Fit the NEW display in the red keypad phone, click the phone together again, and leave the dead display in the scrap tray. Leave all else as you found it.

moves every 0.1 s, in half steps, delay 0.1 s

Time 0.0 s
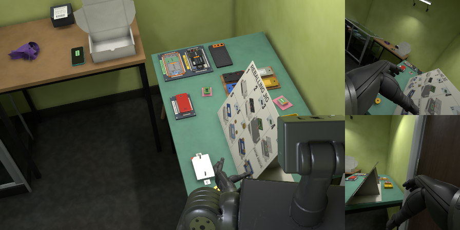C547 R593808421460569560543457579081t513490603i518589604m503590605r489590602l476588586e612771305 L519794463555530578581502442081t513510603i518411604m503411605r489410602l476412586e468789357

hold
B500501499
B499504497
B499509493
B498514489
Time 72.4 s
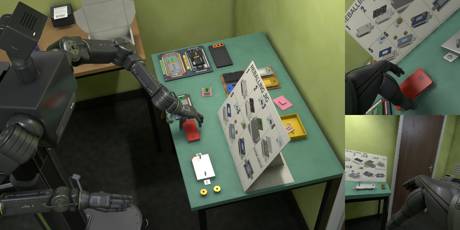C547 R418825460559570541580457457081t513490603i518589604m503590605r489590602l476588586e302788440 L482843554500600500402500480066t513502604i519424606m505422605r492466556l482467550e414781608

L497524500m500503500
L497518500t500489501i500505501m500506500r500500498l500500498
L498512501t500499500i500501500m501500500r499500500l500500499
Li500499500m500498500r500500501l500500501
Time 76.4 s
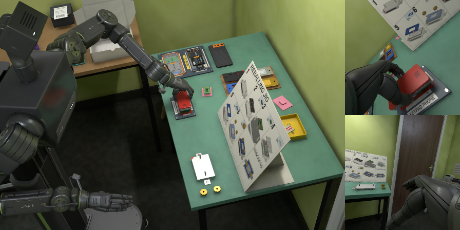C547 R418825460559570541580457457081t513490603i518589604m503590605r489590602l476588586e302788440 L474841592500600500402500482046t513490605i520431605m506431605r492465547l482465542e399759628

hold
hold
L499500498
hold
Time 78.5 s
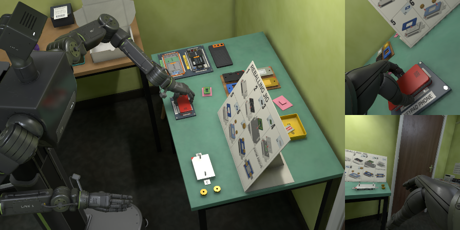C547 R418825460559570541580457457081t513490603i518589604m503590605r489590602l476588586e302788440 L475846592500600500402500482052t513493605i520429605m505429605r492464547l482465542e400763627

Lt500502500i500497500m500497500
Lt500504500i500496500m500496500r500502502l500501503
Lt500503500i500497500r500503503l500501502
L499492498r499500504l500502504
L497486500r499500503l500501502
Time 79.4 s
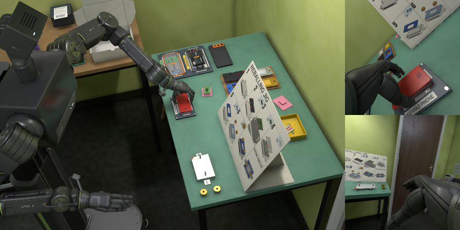C547 R418825460559570541580457457081t513490603i518589604m503590605r489590602l476588586e302788440 L474843592500600500402501482059t513496605i520425605m506425605r492466552l482468548e399761627

L499490498r500500502l500500501
hold
hold
Lr500500501
hold
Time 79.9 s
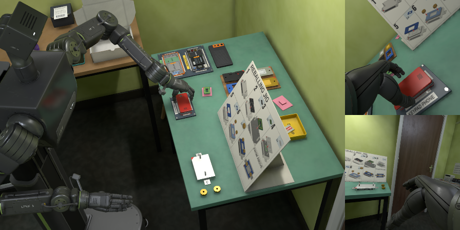C547 R418825460559570541580457457081t513490603i518589604m503590605r489590602l476588586e302788440 L474841592500600500402500482058t513496605i520425605m506425605r492466555l482468550e399760628

hold
Lt504498500i500497500
Lt526483499i501487498m500491501r500501506l500500501
Lt544462489i502472490m499473498r499494527l500500512
Lt541444473i502465482m499461492r495460544l494481534
Lt514438462i501472482m498463484r495423527l484445530
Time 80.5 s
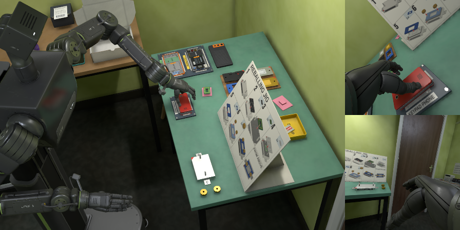C547 R418825460559570541580457457081t513490603i518589604m503590605r489590602l476588586e302788440 L474841592500600500402500482054t550472600i521404600m505406605r491465575l482469558e399760628

Lt490451468i500483487m499474483r495425500l484433508
Lt484473481i500492493l487451488
Lt492491494i499500500m500496496l496484491
Lt497505504i495519515m499517512r500504503l498497497
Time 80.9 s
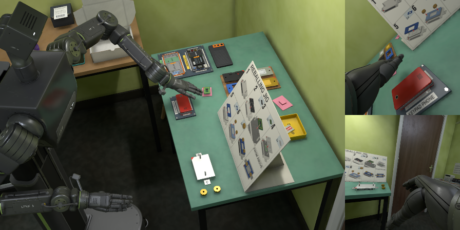C547 R418825460559570541580457457081t513490603i518589604m503590605r489590602l476588586e302788440 L474841592500600500402500482025t550415563i522381583m504373588r486385588l465401576e399760628

Lt495517510i492546524m499557517r502538514l502516510
Lt486529510i494566518m501582489r505573497l511550507
Lt477536502i497555506m502566465r505570466l516561485
Lt476532496i500531498m503531464r503539456l512544466
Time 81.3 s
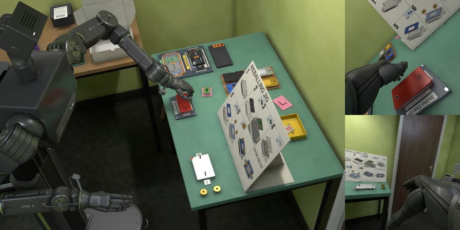C547 R418825460559570541580457457081t513490603i518589604m503590605r489590602l476588586e302788440 L474841592500600500402500482000t539435574i514436608m503448593r490444595l472438587e399760628

Lt483521497i500510498r501510472l509516471
Lt492509497i500504499m500502494
Lt496503499i500504499m500500495r500500497l501501495
L499500498t498502498i501504499l500500496
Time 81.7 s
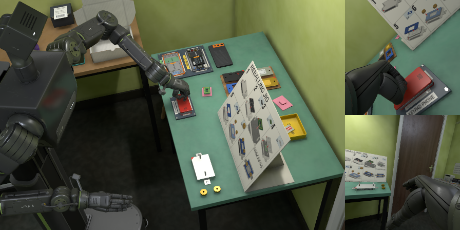C547 R418825460559570541580457457081t513490603i518589604m503590605r489590602l476588586e302788440 L474841592500600500402500482000t519461569i514456606m505464566r491466557l481468553e399760628

L499506498
L499510498
L499512498
L499514498
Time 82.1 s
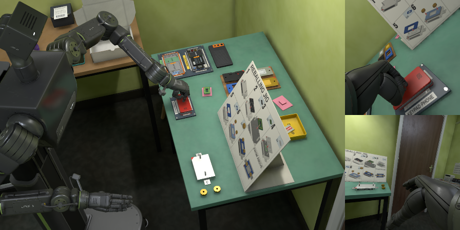C547 R418825460559570541580457457081t513490603i518589604m503590605r489590602l476588586e302788440 L474843592500600500402500482000t518463568i515459605m505463562r491466556l481467550e399761628

L499514498
L497516500
L497520500
L496524498e506508495
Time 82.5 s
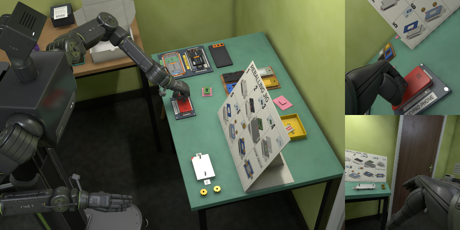C547 R417825460559569541580457457081t513490603i518589604m503590605r489590602l476588586e302788440 L475843592501600501402501482000t518463568i515461604m505463562r491466556l481467550e399761627

L496528498
L496532498i499498501
L496536498i499497501
L493540498i499496501
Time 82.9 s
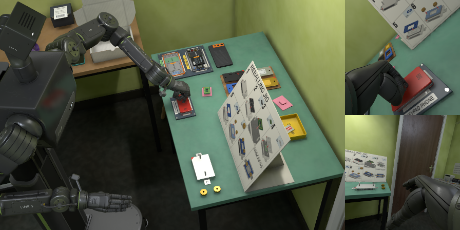C547 R417825460559569541579457457081t513490603i518589604m503590605r489590602l476588586e302788440 L475844592502600500402502482000t518463568i515463603m505463562r491466556l481467550e400761627

L493542498i499496501
L504502502500500500500i498493502
Li498492503
hold
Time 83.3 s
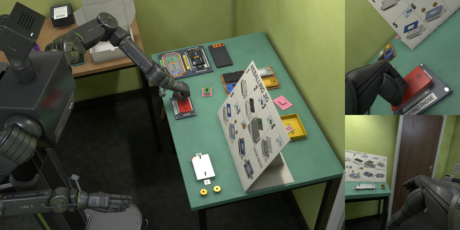C547 R417825460559569541580457457081t513490603i518589604m503590605r489590602l476588586e302788440 L475844592502600500402502482000t518464568i515464603m505463562r491466556l481467550e400761627

hold
Li498493503
hold
L500498500i498492503
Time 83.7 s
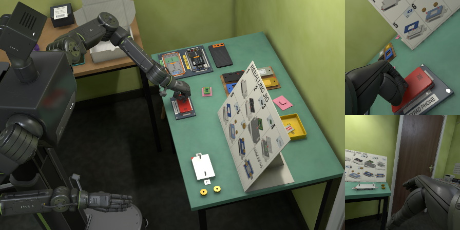C547 R417825460559569541580457457081t513490603i518589604m503590605r489590602l476588586e302788440 L475843592502600500402502482000t518463568i515462604m505463562r491466556l481467550e400761627

L500484500i498492502
L500472500i498491502
Li499498501
L499484498i501505499
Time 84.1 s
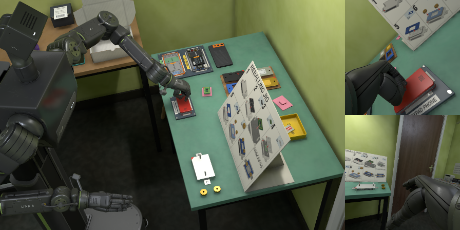C547 R418825460559570541580457457081t513490603i518589604m503590605r489590602l476588586e302788440 L476841593502600500402502482000t518463568i514454606m505463562r491466556l481467550e400760628

Li501507498
Li501504499
hold
hold
hold
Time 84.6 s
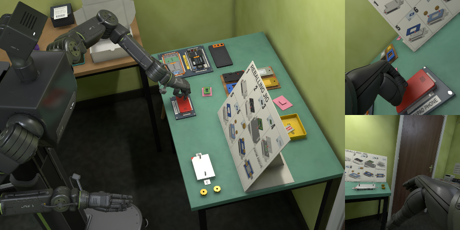C547 R418825460559570541580457457081t513490603i518589604m503590605r489590602l476588586e302788440 L476840593502600500402502482000t518463568i515460605m505463562r491466556l481467550e399759628

hold
L500500500
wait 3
L496482501504500495500
L493464508507500487500
L487448520515500476500
L482440532520500467500
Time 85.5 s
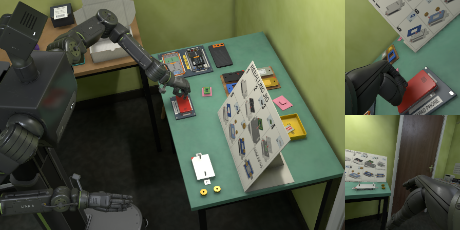C547 R418825460559570541580457457081t513490603i518589604m503590605r489590602l476588586e302788440 L475837594506600503402507482000t518463568i515460605m505463562r491466556l481467550e398756629

L476438544522500463500
L471440550524500462500
L470444556524500459500
L468448560524500459500
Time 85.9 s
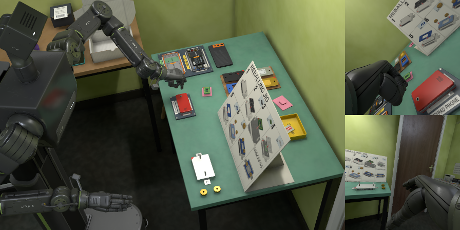C547 R418825460559570541580457457081t513490603i518589604m503590605r489590602l476588586e302788440 L472827602526595515406529484000t518463568i515460605m505463562r491466556l481467550e393746633

L468452563524502459500
L469454564524502459500
L469458564524500459500
L469460562524500462500
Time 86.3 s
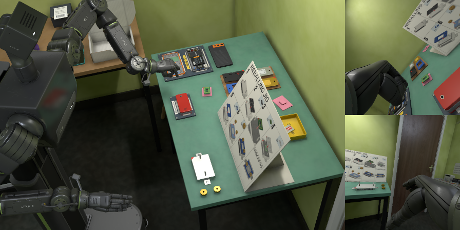C547 R418825460559570541580457457081t513490603i518589604m503590605r489590602l476588586e302788440 L468820611545586525414549489000t518463568i515460605m505463562r491466556l481467550e391739634

L471466555520500467500
L477472545518500474500
L485482529509500483500
L493490513505500491500
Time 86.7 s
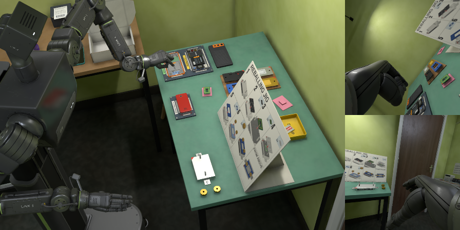C547 R418825460559570541580457457081t513490603i518589604m503590605r489590602l476588586e302788440 L464813621561572534425566496000t518463568i515460605m505463562r491466556l481467550e390735634

hold
hold
hold
hold
Lt500500507i499493502m500500504r500500501
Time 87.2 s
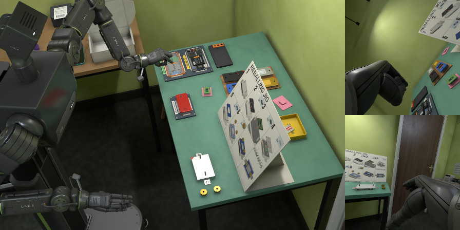C547 R418825460559570541580457457081t513490603i518589604m503590605r489590602l476588586e302788440 L464812623564568536428569497000t518463568i515460605m505463562r491466556l481467550e390735634

L499498498t498507525i499477504m500498518r500501511l500502505
Lt496527535i501465502m499481535r499493532l500500522
Lt496542527i503461497m498454536r498462544l498479538
Lt497538511i504472496m499456522r498448533l495453532
